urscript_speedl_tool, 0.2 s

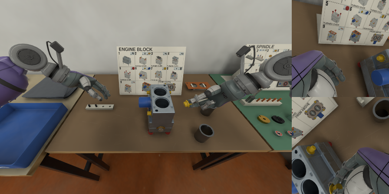R 168 265 239, -93 31 -17, 23 89 39, 7, tips 15 35 124, 24 57 125, 6 57 125, -10 43 56. L -174 278 282, 70 56 -44, -7 -56 -83, 38, tips 15 -20 124, 24 -73 125, 6 -73 125, -10 -40 66. Base. Head 0 45. Camera 1264, 0 71 71, 100 0 0

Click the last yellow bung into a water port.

speedl(in_tool([-0.038, 0.064, 0.030, 0.46, 0.42, 0.34]), a=5) # right
rq_move(255) # right
set_thumb([-0.003, -0.008, 0.005]) # right
set_index([0.002, 0.005, 0.003]) # right
set_middle([0.002, 0.005, 0.002]) # right
set_ring([0.000, 0.000, 0.000]) # right
speedl(in_tool([0.021, 0.010, 0.092, -0.16, 0.52, -0.48]), a=5) # left
rq_move(154) # left
set_thumb([0.000, 0.000, 0.000]) # left
set_index([0.000, 0.000, 0.000]) # left
set_middle([0.000, 0.000, 0.000]) # left
set_ring([0.000, 0.000, 0.000]) # left
set_base([0.000, 0.000, 0.00])
set_head([0.00, 0.00])
